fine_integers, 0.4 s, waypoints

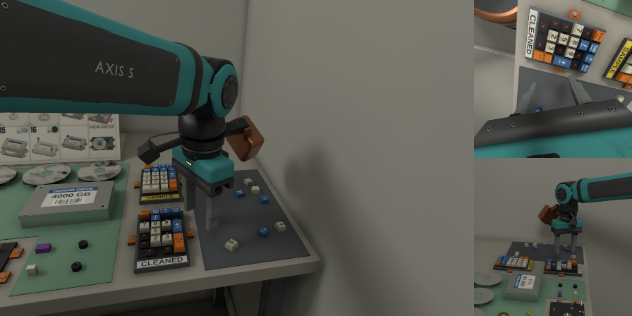R 572 98 54, 0 0 -100, 21 98 0, 58. Camera 255 -191 379, 74 51 -45, 60 -80 7
57180,9817,5423,-3246,-31217,-56,5751

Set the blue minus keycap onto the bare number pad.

68907,8441,5143,8024,-30358,9,5751
